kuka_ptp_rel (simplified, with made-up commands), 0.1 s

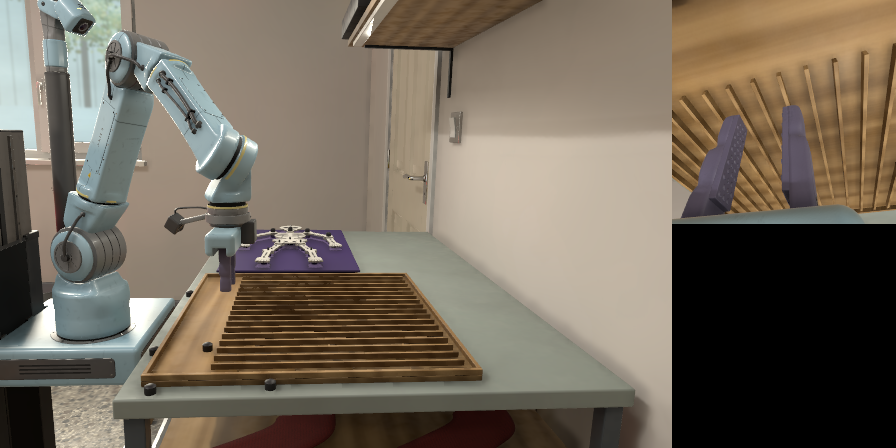R joints 20 17 -25 111 -8 63 -65, 388 -281 939, 0 0 -100, 4 100 0, 28. Torso joints 404. Base. Camera 495 -1087 1173, 8 98 -18, 100 -7 2

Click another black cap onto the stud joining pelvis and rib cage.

PTP_REL {A1 3.02, A2 1.46, A3 -0.15, A4 -2.25, A5 0.11, A6 0.90, A7 -4.01}
